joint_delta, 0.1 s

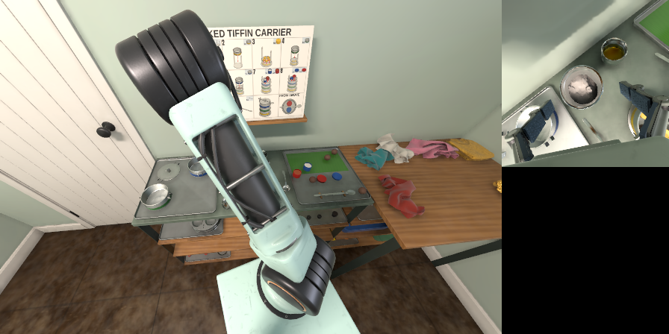R joints -36 33 -31 115 -19 17 67, 571 -5 120, 39 -29 -87, -62 -79 -2, 138. Torso joints 354. Base. Head -20 48. Camera -6 108 688, 63 -23 -74, -34 -94 0

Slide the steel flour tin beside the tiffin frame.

R464514466507473467507500
